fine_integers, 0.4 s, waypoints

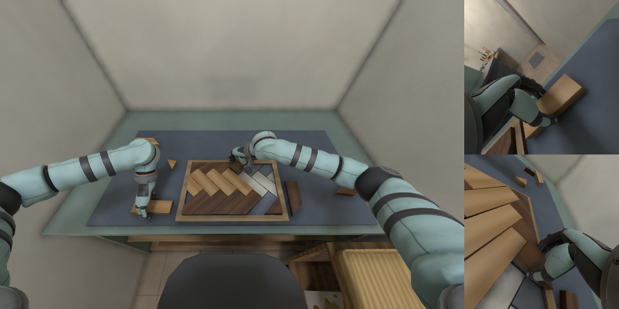R 503 -25 45, 0 0 -100, 71 71 0, 39, tips 12 12 104, 21 63 105, 6 63 105. L 330 283 32, 0 0 -100, 100 -3 0, 44, tips 13 -10 105, 20 -68 106, 5 -66 106. Base. Head 0 45. Camera 126 1 570, 63 0 -77, 0 -100 0
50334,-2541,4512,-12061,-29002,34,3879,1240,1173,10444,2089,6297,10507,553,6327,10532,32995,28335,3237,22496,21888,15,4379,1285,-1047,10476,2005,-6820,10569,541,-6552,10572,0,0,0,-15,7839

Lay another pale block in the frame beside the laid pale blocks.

49974,-2510,3929,-12287,-29526,-2508,2439,1357,3432,9994,1974,5197,10306,539,5170,10204,33002,28295,3313,22490,21896,18,4051,1284,-1037,10426,2004,-6149,10570,541,-6392,10525,2,-9,-2,-17,7830
